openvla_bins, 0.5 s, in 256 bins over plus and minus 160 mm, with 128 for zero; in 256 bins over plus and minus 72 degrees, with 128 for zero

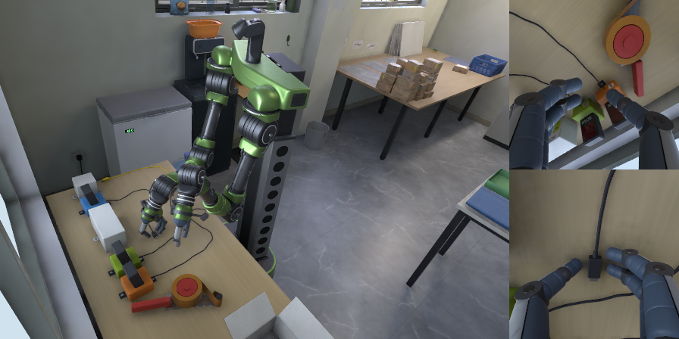R -433 268 1366, -13 78 61, 69 -37 63, 30, tips 0 -24 145, 12 23 147, -12 23 147. L -264 242 1131, -21 84 50, -9 50 -86, 30, tips 0 24 145, 12 -23 147, -12 -23 147. Base. Camera 1906, 13 -79 -60

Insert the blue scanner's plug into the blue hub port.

128 128 128 127 128 128 40 128 133 128 128 124 128 128 124 128 128 128 128 128 128 128 62 128 128 128 128 128 128 128 128 128 128 128 128
